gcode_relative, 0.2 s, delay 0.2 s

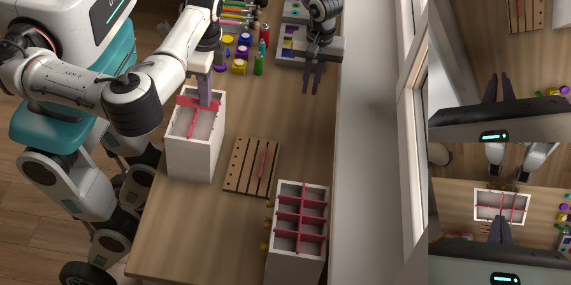R 361 -33 212, 1 -1 -100, -5 100 -1, 3. L 579 191 106, 0 0 -100, -100 -8 0, 13. Base. Camera 638 -865 1090, -19 62 -76, 95 30 0

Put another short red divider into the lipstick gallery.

T1 G91 G1 X0.0 Y0.0 Z0.0 A0.0 B0.0 C0.0 S0.0
